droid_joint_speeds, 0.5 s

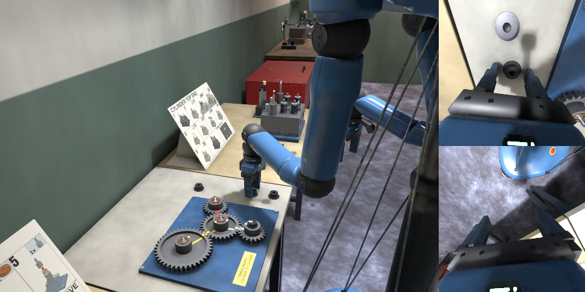R joints 0 -29 138 0 -109 0, 251 -214 108, 0 0 -100, 0 100 0, 94. L joints -16 -1 99 0 -98 36, 415 123 21, 0 0 -100, -34 94 0, 57. Torso joints 756. Base. Camera -303 866 697, 70 -57 -43, -65 -76 -4

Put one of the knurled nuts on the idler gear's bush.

[0.00, 0.00, 0.00, 0.00, 0.00, 0.00, 0.00, 0.00, 0.00, -0.01, 0.00, 0.01, 0.00, 0.80, 0.000, 0.000, 0.000, 0.000]
